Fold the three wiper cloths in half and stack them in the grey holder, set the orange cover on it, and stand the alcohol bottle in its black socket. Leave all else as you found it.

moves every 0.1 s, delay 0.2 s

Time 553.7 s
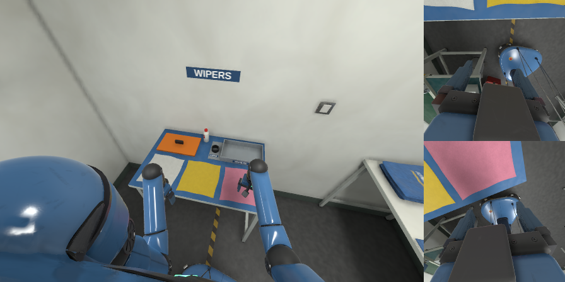C545 R546692345500600500591500459094e549642266 L438691339500600500591500459094e453655264 E524545

hold
B501500502
B504501506
B509502512
B514503518
B518504523
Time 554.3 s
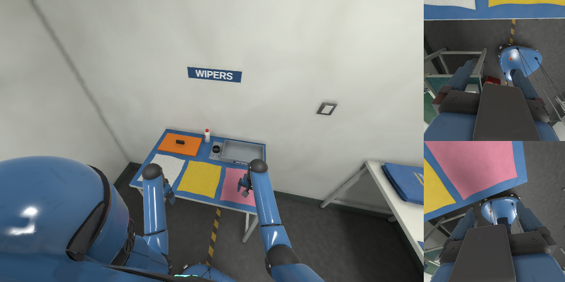C545 R546692346500600500591500459094e549642266 L438690339500600500591500459094e453655265 E524545

B521504528
B524505533
B527506538
B530507542
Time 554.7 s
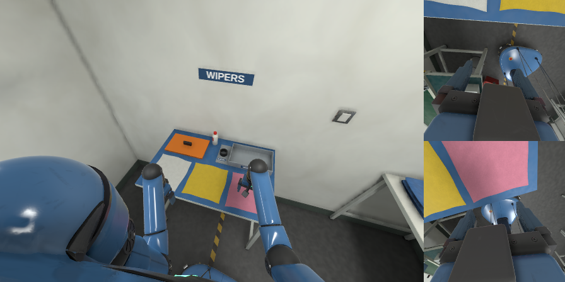C545 R546692345500600500591500459094e549642264 L438691339500600500591500459094e453655263 E524545

B533508544
B535508547
B535508549
B536509550
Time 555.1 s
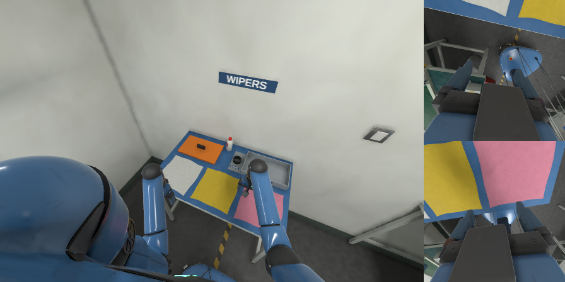C545 R546692345500600500591500459094e550642264 L438691339500600500591500459094e453655264 E524545

B537509550
B536508549
B535508548
B534508547
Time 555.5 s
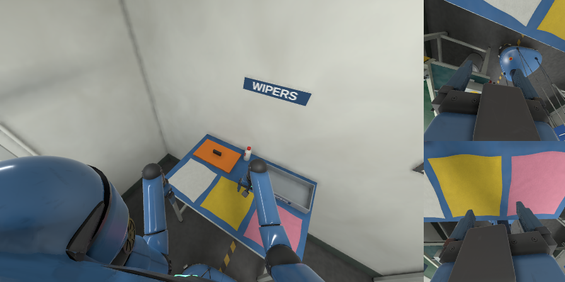C545 R546692345500600500591500459094e549642263 L438691339500600500591500459094e453655263 E524545

B532508544
B530507541
B527506537
B524505533
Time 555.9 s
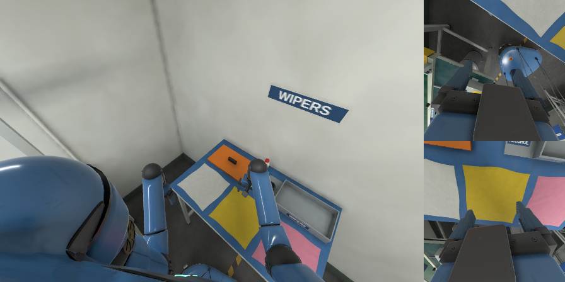C545 R546693345500600500591500459094e549642263 L438691339500600500591500459094e453655263 E524545

B520505528
B516503522
B512502517
B509502512
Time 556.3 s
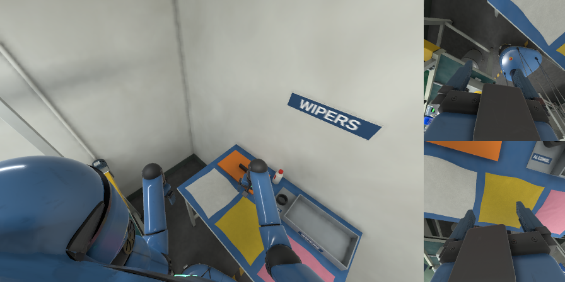C545 R546693345500600500591500459094e549642265 L438691339500600500591500459094e453655264 E524545

hold
hold
hold
hold
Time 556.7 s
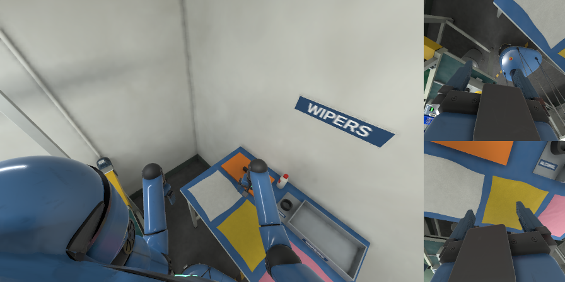C545 R546693345500600500591500459094e549642265 L438691339500600500591500459094e453655263 E524545

hold
hold
hold
E488504
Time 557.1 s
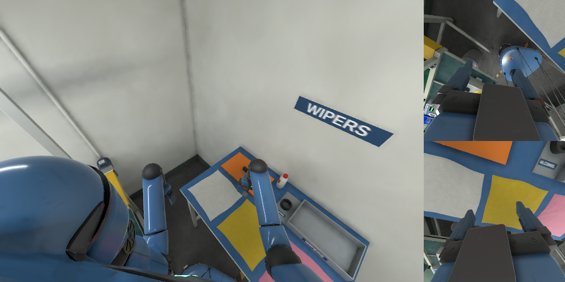C545 R546692345500600500591500459094e549642266 L438691339500600500591500459094e453655264 E524545

E462512
E429523
E401532
E387536
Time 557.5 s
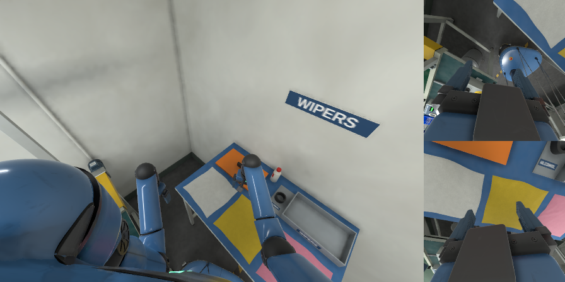C547 R536692349500600500594500467094e546642271 L428690333500600500594500467094e450655260 E519547

E391535
R500500500 E412528
E446518
hold
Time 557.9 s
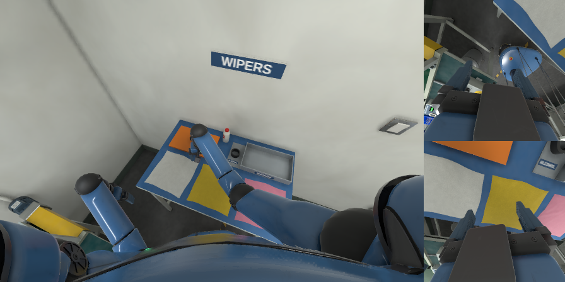C554 R484689357500600500600500508094e525639289 L392688299500600500600500508094e442652241 E495554

hold
hold
hold
hold
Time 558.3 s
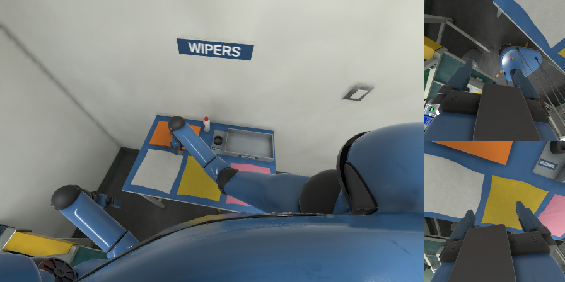C558 R461688353500600500596500527094e514638295 L382687279500600500596500527094e441651231 E484558

hold
R496503497500494500495 L502503513500511500495
R491506494500488500487 L503507527500523500487
R488509492500485500500 L504510536500530500500
R487510491500483500480 L504511541500534500480
R486510491500482500500 L504511542500536500500
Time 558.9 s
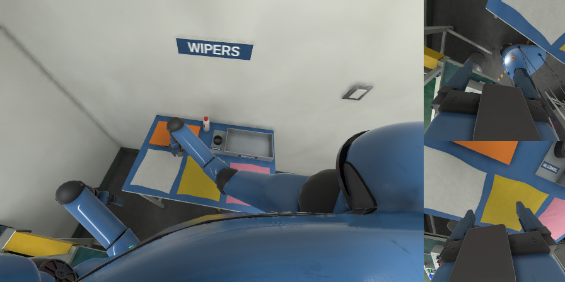C558 R459690352500600500594500535094e513638294 L382688285500600500600500510094e439651234 E484558

R487510490500482500490 L505511542500536500490
R487510490500482500500 L505511542501536500500
R487510490500482500493 L505510542501536500493
R487510490500482501500 L505510542501536500500
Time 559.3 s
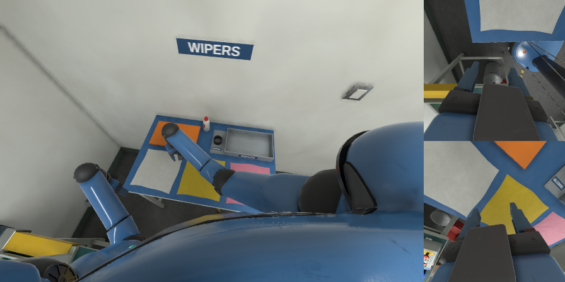C558 R454694348500600500583500556068e511637293 L384693301500600499593500463068e433650242 E484558

R487510490500482501493 L504511542501536500493
R487510491500482500500 L504511542500536500500
R486510491500482500492 L504511542500536500492
R486510490500482500500 L504511542501535500500
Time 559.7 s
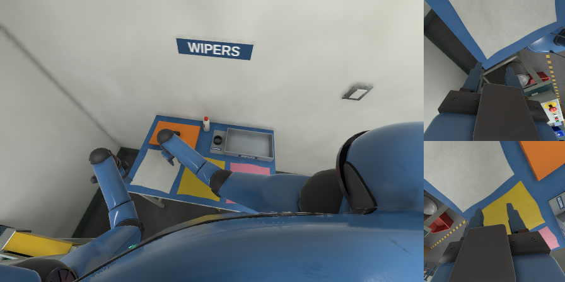C558 R447699343500600500561500579053e508636292 L387699322500600500553500415053e428647254 E484558

R487510490500482500495 L505510542501535500495
R489509491500484500500 L504509537501532500500
R491507493500487500500 L503507530501526500500
R495503496500493501500 L502504517501514500500
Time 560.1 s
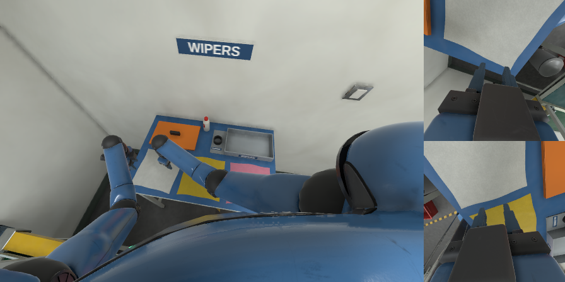C558 R441703340500600500539500592040e504634291 L388703339500600499507499400040e424640269 E484558

L500500505501504500500
R500500499
L500499499
hold
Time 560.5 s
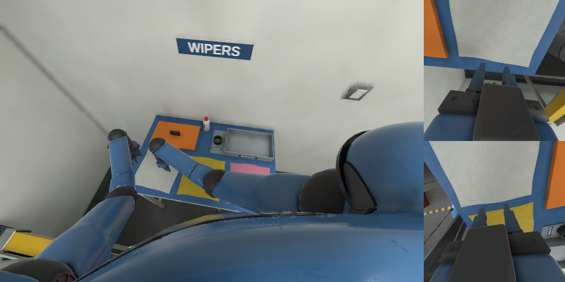C558 R438706337500600500524500597040e502634291 L390706349500600500475500403040e422636277 E484558

hold
L500501500
R500504500e499504500 L500505500e500504501
R500512500e499512500 L500512500e500512501
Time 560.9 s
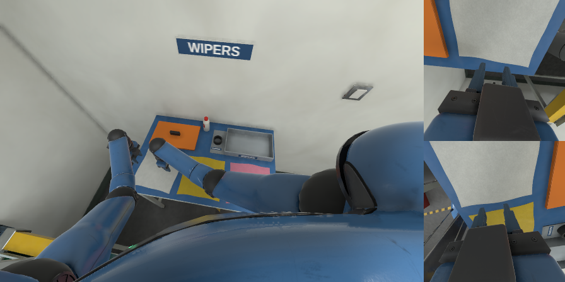C558 R438706337500600500524500597040e502634291 L390706350500600500476500403040e422636277 E484558

R500520500e499518500 L500519500e500518501
R500525500e499519501 L500524500e500520501
R500523500e499519500 L500523500e500519501
R500519500e500519500 L500519500e500519501
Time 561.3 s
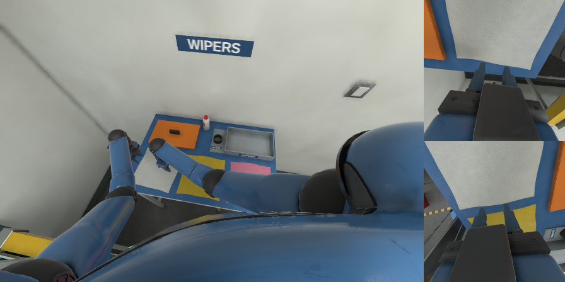C558 R438707337500600500524500597040e502633292 L390707350500600500476500403040e422636277 E484558

R500517500e500519500 L500518500e500519500
R501517500e500520500 L500517499e500519500
R501514500e501520499 L500513499e500520500
Re501514499 Le500514500
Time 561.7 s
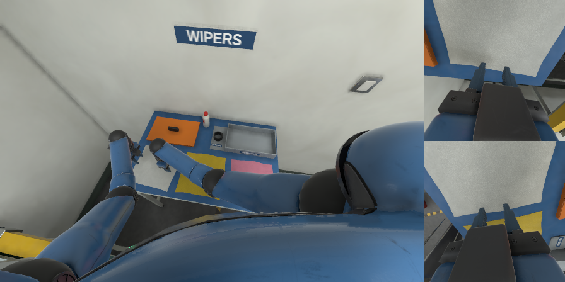C558 R438708337500600500524500597040e502633291 L390708349500600500476500403040e422636277 E484558

hold
hold
hold
hold
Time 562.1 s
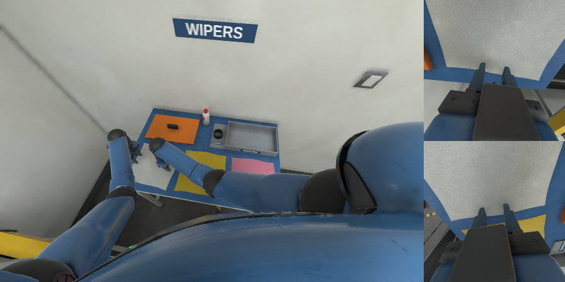C558 R438706337500600500524500597040e502634291 L390706349500600500476500403040e422636277 E484558

R500507499 L500508499499500500500
R499514498501499500500 L501515498
R499514498 L501514498
R500509499500500500492 L500509499500500500492
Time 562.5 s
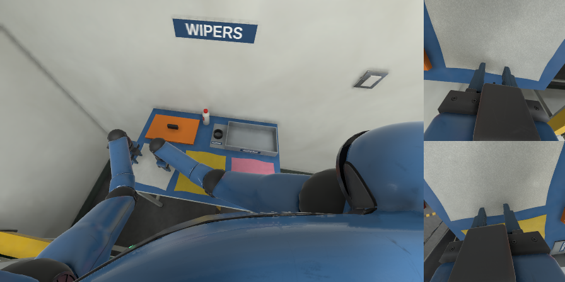C558 R438707337500600500525500597040e502633292 L389707349500600500476500403040e421636277 E484558

R500505500 L500505500
R500504500500500500490 L500504500500500500490
R500503500
L499503499499500500490
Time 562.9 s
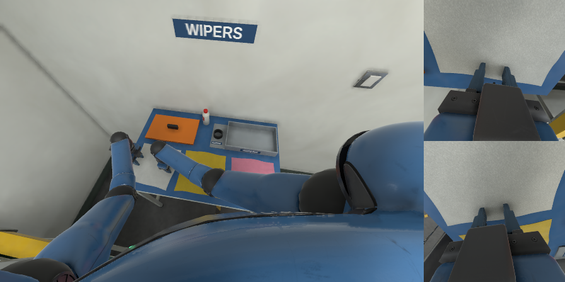C558 R438711337500600500524500597040e500633292 L389711349500600500476500403040e421635278 E484558

R501503501500500500490 L499504499499500500490
R501503501500500500490 L500504499500500500490
R501503501500500499490 L500504498500499500490
R501503500501500499490 L500503498499499500490
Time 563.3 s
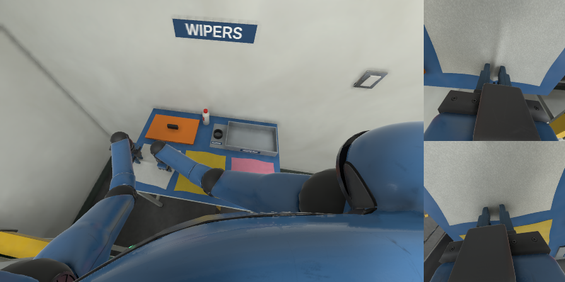C558 R438711337500600500524500597022e501632292 L389711350500600500476500403021e421635278 E484558

R500503500501500500490
L500504499499500500491
L500504499499500500494
R501503501500500500494 L500503499499500499495
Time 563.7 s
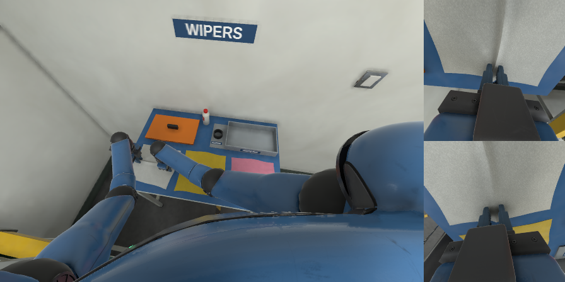C558 R438711337500600501524499597021e501633292 L390711349499600500476500403012e421636278 E484558

R501503501500500500494
hold
hold
hold
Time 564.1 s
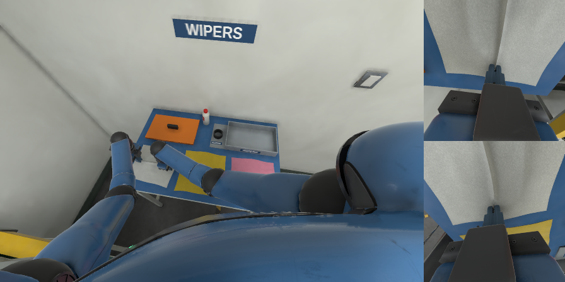C558 R438711337500600500524500597004e501633292 L390711349500600500476500403003e421635278 E484558

R503488501504500498500 L501488499504500499500
R504472501508499497500 L502472499508500498500
R506459499512499497495 L505459498511500498500
R511453499513499497500 L510453496513499497500
R521458502512495498500 L521457493512495498500
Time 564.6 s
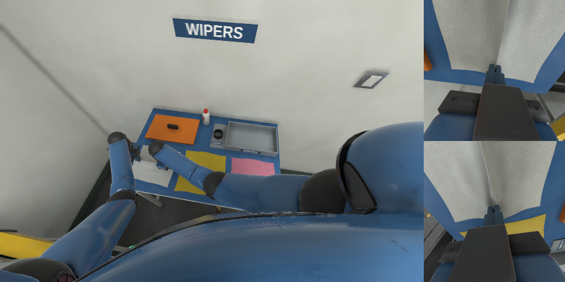C558 R439705336502600506523494597003e503635288 L390705349501600506477506403003e423638272 E484558

R532466506510492499500 L533466491510491499500
R540475509507490499500 L542476490507489500500
R544482511505488499500 L545482490505488500500
R545485511505487500500 L546484489504488500500
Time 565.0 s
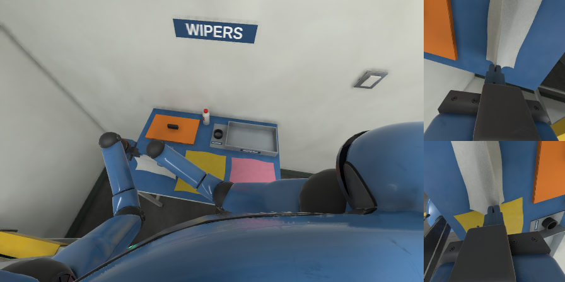C558 R447687338503597524516476596002e513642282 L399687347503597524484524404003e429645261 E484558

R544485510505487500500 L546484487504487500500
R544484509505487500500 L546485487505487500500
R544484509505487500500 L546485487505488500500
R544485510505488499500 L546485488504488499500
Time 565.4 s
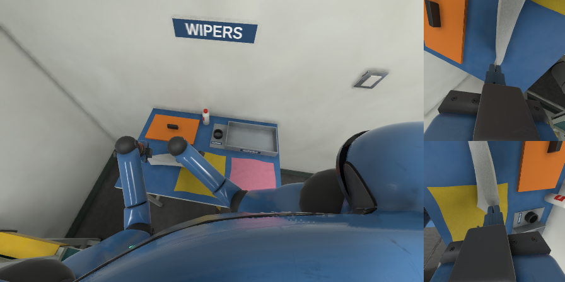C558 R466680342497595531498469595002e527648275 L419680341496595531502531405003e438649249 E484558

R544485510505488499500 L546485489504488499500
R543485510505488500500 L545485489504487500500
R542486510505488500500 L544485489505487500500
R537487508504489500500 L539487489504490500500
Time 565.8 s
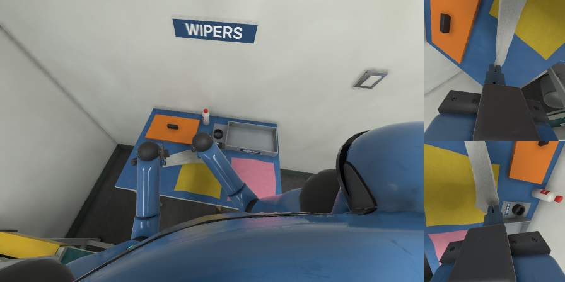C558 R486673347490592537479462590002e539650269 L440673336490593536520538410003e442651241 E484558

R530489506503491500500 L531490491503492500500
R517494504502495499500 L517494495501495500500
R505499502501499499500 L505499499
L499501501500500499500
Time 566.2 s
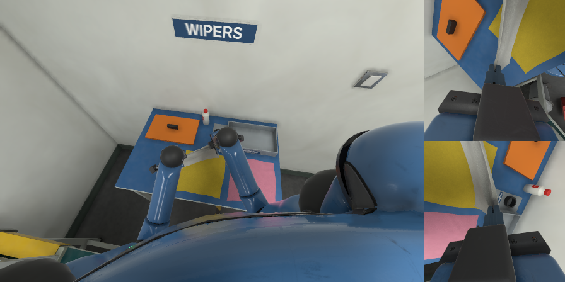C558 R502667350482590540465456583002e544651263 L457667331483590540534544417003e445651240 E484558

hold
hold
hold
B500500499
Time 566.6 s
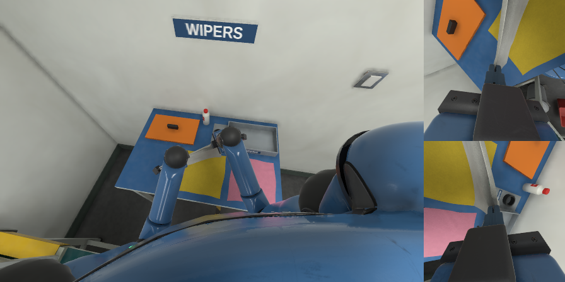C558 R504666350483590540464456582002e545651263 L458667331483590540536544417003e445651240 E484558

B501500492
B504500480
B507501466
B509501454
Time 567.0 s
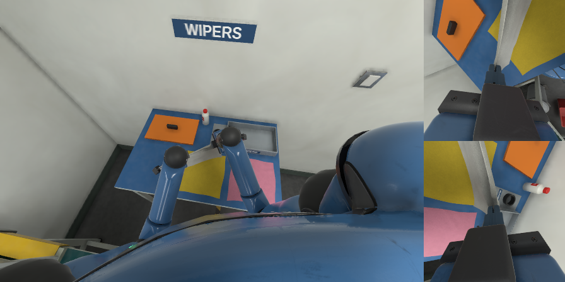C558 R504666351483590540464456582002e544651263 L458666331483590540536544417003e445651240 E484558

B511500445
B513500437
B513501431
B513501428
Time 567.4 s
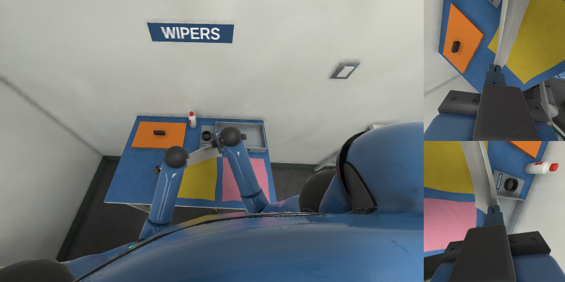C558 R504666351483590540464456582002e545651263 L458667331483590540536544417003e445651240 E484558

B514500428
B514500431
B512501436
B510501444
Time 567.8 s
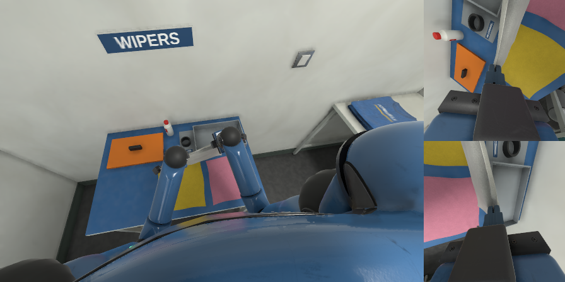C558 R504666350483590540464456582002e545651262 L458667331483590540536543417003e445651243 E484558

B509500455
B507500466
B504501479
hold
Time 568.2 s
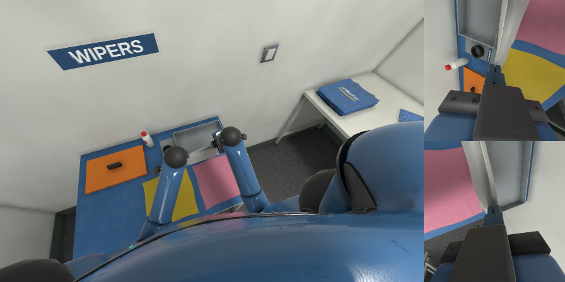C558 R504667350483590540464456582002e544651263 L458667331483590540536543417003e445651240 E484558

hold
hold
hold
hold
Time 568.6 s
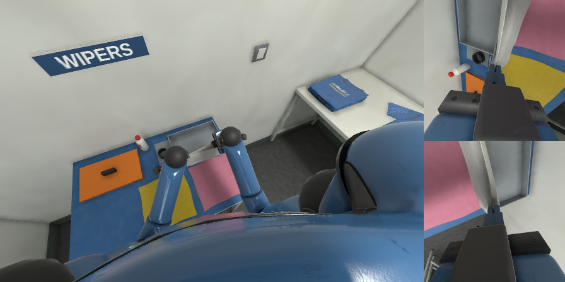C558 R504666350483590540464456582002e544651263 L458667331483590540536543417003e445651240 E484558

hold
hold
hold
hold
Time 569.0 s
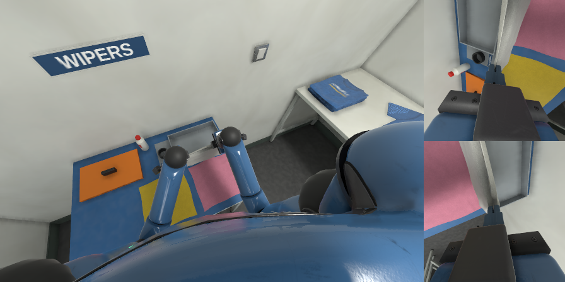C558 R504666350483590540464456582002e544651263 L458667331483590540536543417003e445651240 E484558

hold
hold
hold
hold
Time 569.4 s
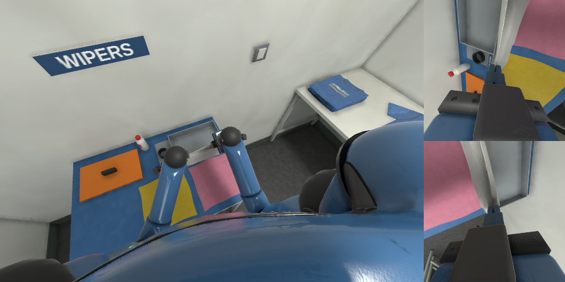C558 R504666351483590540464456582002e544651263 L458667331483590540536544417003e445651240 E484558

hold
hold
hold
R498500516 L497500516
R495500534501500500500 L494500534501500501500
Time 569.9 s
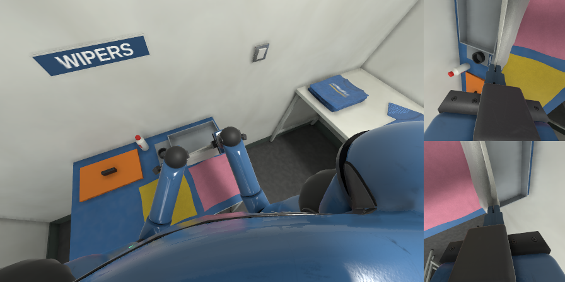C558 R504666351483590540464456582002e544651263 L458667331483590540536543417003e445651240 E484558

R493501547501500501500 L493501546
R491502553501501501500 L491502553501500501500
R491503554502501501500 L490502555502500501500
R490505552 L489504553
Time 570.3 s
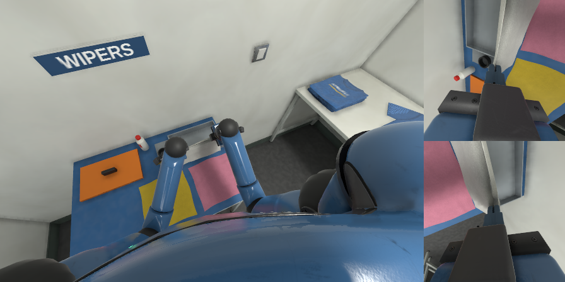C558 R502667364482589541464455582002e540650274 L456667344482590541536544418003e447649251 E484558

R487510550 L486510550
R484515548 L483515548502500501500
R482521546 L482520546
R483524540 L483524540
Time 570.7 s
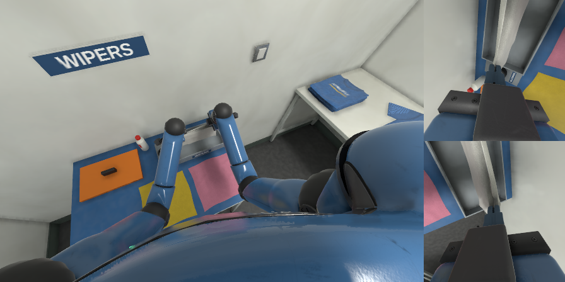C558 R497670387482589542465454582002e534645291 L451670367482589542535546418003e448643268 E484558

R493526517 L492526517500501499500
R503527492500500500500 L503527492499501499500
R510526476499500499500 L509525476499500500500
R513522470498500499500 L513522470498500500500
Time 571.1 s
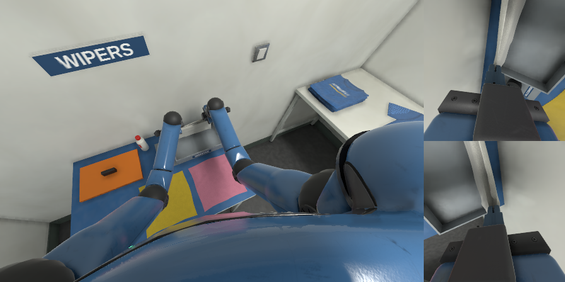C558 R491681402482589542465454582002e530639302 L446681382482589542535546418003e448638277 E484558

R513523470498500499500 L513523471498500499500
R512526474497501499500 L511526474497500499500
R510527477497501498500 L510527477497500499500
R510527479497500498500 L509527479497500498500
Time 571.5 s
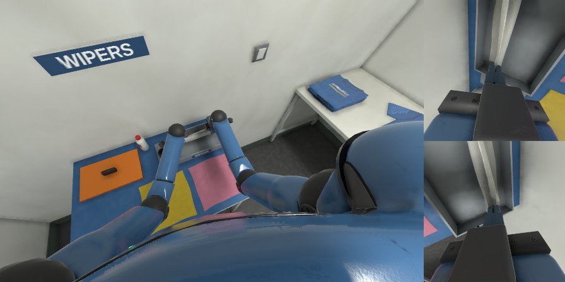C558 R496692391483590540464456583002e533644294 L450692372483590540536543417003e448643270 E484558

R509524481497500499500 L508524480497500498500
R507518484497500499500 L507518483497500499500
R504510490 L504510490
hold
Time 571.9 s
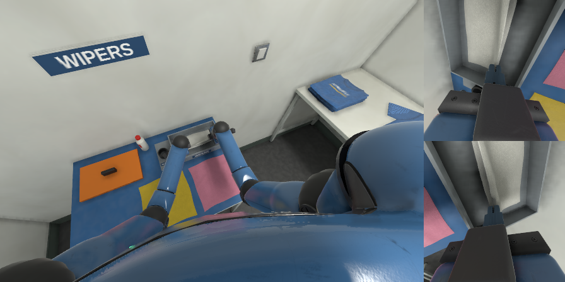C558 R500703381485592536464461585002e537647285 L454703361485592536537539415003e448645262 E484558

hold
hold
hold
R501499500
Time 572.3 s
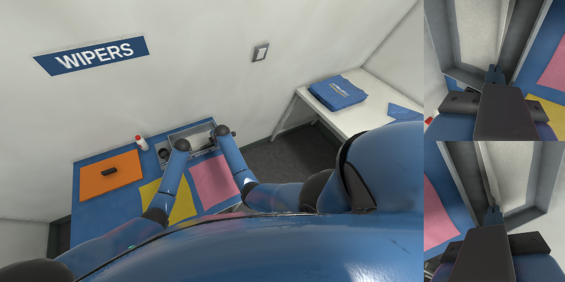C558 R501706379485593534463463585002e537648284 L455706359485593534537537415003e448646261 E484558

R501499500500500500520 L500499499500500500519
hold
hold
R500500500
